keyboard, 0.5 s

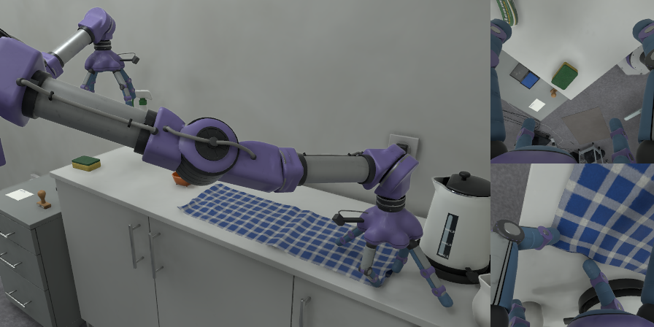R 332 579 764, 9 100 2, 81 -9 57, 55, tips 0 -37 178, 144 0 160, 0 37 179, -144 0 159. L -503 326 1450, 0 100 0, 82 0 -58, 195, tips 0 110 179, 110 0 179, 0 -110 179, -110 0 179. Camera 600, 0 37 93, 100 0 0

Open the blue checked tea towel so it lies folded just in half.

R> a3 r18 w2 j1 z5 thumb 0 0 1 index 1 0 -1 ring -2 0 -2
